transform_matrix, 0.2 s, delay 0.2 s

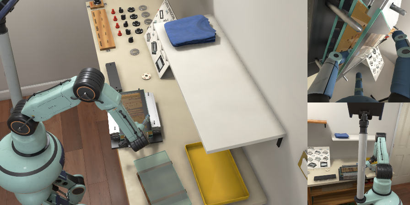R 440 25 73, 6 80 -59, 4 59 81, 99, tips 0 -8 147, 71 41 147, -71 41 147. Base. Camera 296 -1136 1491, 14 67 -73, 97 -24 -3
matrix: -0.997 0.041 0.065 0.440 0.076 0.590 0.804 0.025 -0.005 0.806 -0.591 0.073; gripper: 0.099; thumb: 0.000 -0.008 0.147; index: 0.071 0.041 0.147; middle: -0.071 0.041 0.147
base: 0.000 0.000 0.000

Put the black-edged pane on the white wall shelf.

matrix: -0.997 0.029 0.071 0.440 0.077 0.436 0.897 0.032 -0.005 0.900 -0.436 0.100; gripper: 0.097; thumb: 0.000 -0.004 0.145
